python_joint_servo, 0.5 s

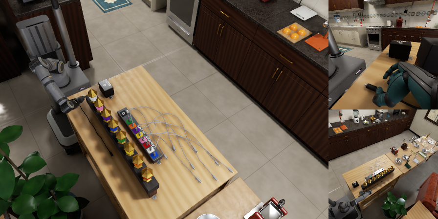R joints 42 40 43 93 9 93 -74, 359 20 31, -68 -5 -73, 0 100 -7, 14, tips 14 20 91, 14 58 91, 6 36 62. Torso joints 415. Base. Camera 1577 -199 1444, -46 38 -80, 58 81 5
arm.servo_j([0.735, 0.700, 0.748, 1.618, 0.165, 1.629, -1.297])
arm.gripper.move(0.014)
arm.move_thumb(0.014, 0.020, 0.091)
arm.move_index(0.014, 0.058, 0.091)
arm.move_middle(0.006, 0.036, 0.062)
torso.move(0.415)
base.move(0.000, 0.000, 0.000)

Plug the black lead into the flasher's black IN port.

arm.servo_j([0.770, 0.680, 0.736, 1.760, 0.150, 1.524, -1.347])
arm.gripper.move(0.012)
arm.move_thumb(0.014, 0.022, 0.091)
arm.move_index(0.014, 0.057, 0.091)
